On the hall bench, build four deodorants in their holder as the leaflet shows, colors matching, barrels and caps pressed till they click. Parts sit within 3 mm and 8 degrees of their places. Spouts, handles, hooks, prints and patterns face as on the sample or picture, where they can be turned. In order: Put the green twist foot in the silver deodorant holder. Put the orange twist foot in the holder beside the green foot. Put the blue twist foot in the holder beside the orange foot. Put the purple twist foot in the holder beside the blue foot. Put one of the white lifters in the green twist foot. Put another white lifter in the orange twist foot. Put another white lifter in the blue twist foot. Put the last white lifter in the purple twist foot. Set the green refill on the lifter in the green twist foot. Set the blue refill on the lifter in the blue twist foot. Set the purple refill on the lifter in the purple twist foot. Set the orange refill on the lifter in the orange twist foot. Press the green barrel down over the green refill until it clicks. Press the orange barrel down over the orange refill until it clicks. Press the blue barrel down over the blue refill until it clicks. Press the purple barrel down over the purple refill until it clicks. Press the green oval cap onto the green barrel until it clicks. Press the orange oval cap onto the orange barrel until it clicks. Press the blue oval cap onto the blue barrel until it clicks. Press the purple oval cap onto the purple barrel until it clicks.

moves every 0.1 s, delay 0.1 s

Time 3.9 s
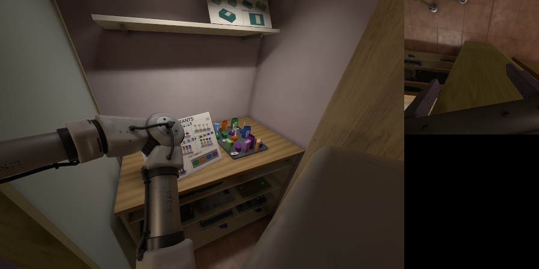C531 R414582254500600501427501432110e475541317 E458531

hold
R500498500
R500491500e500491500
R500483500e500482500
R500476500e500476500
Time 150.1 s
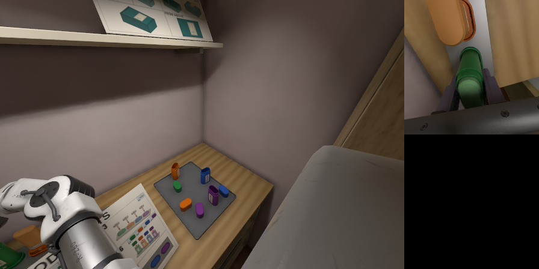C531 R329642293499600500558500419035e418572296 E458531

R501528501
R500529501
hold
R497504501500500500500
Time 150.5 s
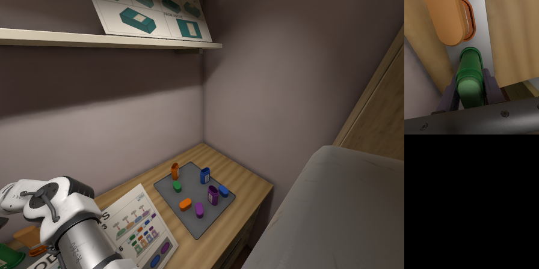C531 R328642293499600500558500419034e417572296 E458531

hold
hold
hold
hold
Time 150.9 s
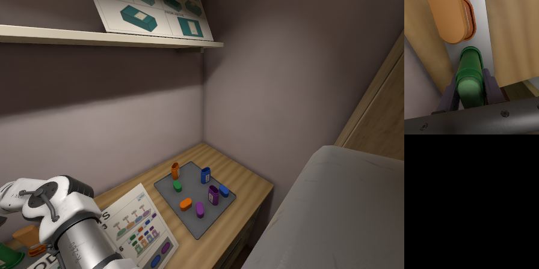C531 R329641292499600500558500419034e418571296 E458531

R499503501500500500500
hold
R500501501
hold
R501500501
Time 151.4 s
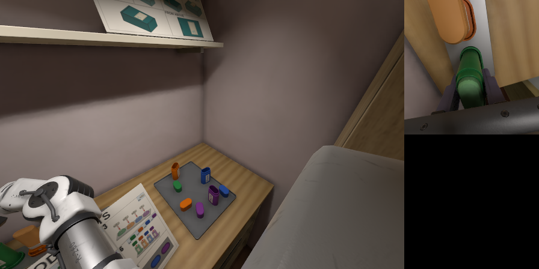C531 R329642292500600499558500419034e419571296 E458531

R501499500
R502498500501500500500
hold
hold
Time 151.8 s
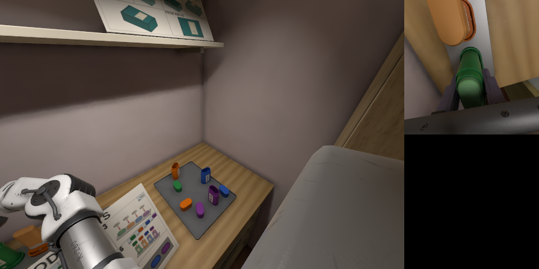C531 R330641292499600500558500419034e420571296 E458531

R501498500500500500515
hold
hold
hold
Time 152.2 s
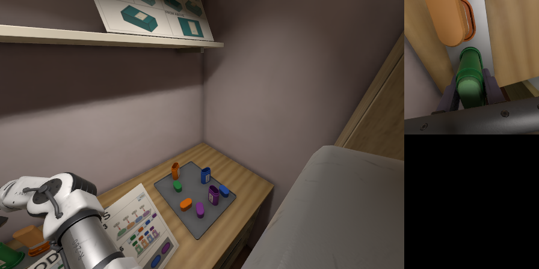C531 R330641292499600500558501419034e420570297 E458531

hold
hold
hold
R500492500
R500478500
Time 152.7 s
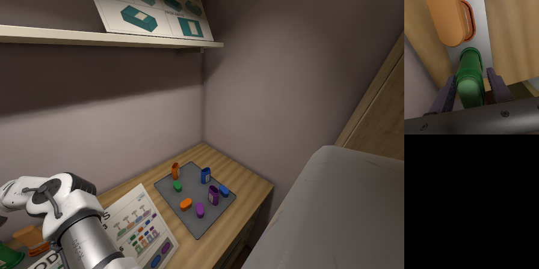C531 R330641292499600500558501419049e420570297 E458531

R500465501
R502458501
R513463510500499499500
R527476521500498499500
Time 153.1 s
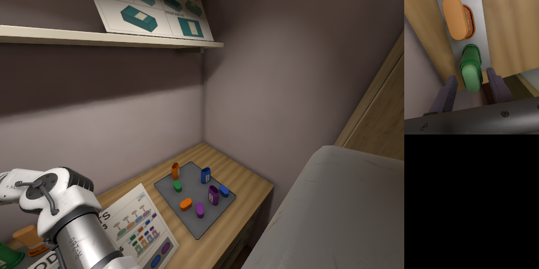C531 R331628293499600500559501419049e421564296 E458531

R541489533500496500500
R549496539500494500500
R554499542500494500500
R555500542500493499500
